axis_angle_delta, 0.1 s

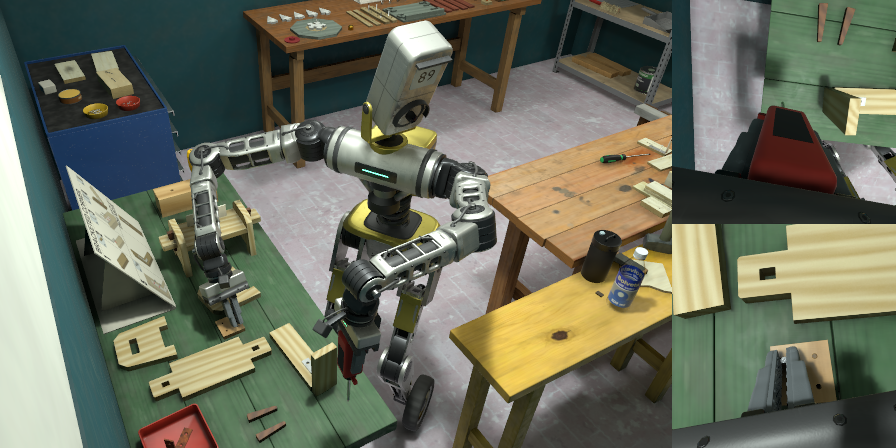R 479 -211 850, 22 44 -87, 90 -44 0, 7. L 594 172 1055, 7 -6 -100, -63 -77 0, 42. Base. Camera 1267 475 1988, -70 -35 -63, -46 89 1

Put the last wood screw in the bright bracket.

right position: 0.0 0.0 0.0; gripper: 0.4
left position: 0.0 0.0 0.1; gripper: 3.2
base: 0.0 0.0 0.0
